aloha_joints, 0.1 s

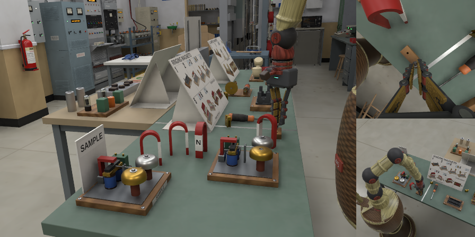R joints 43 10 45 109 -1 16 92, 324 -275 53, 0 -1 -100, 73 -69 0, 8. Torso joints 319. Base. Camera 444 798 400, 21 -93 -31, -98 -20 -5
[0.750, 0.168, 0.782, 1.910, -0.023, 0.278, 1.603, 0.06, 0.319, 0.000, 0.000, 0.000]

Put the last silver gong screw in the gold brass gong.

[0.750, 0.125, 0.752, 1.938, -0.020, 0.322, 1.354, 0.06, 0.319, 0.000, 0.000, 0.000]
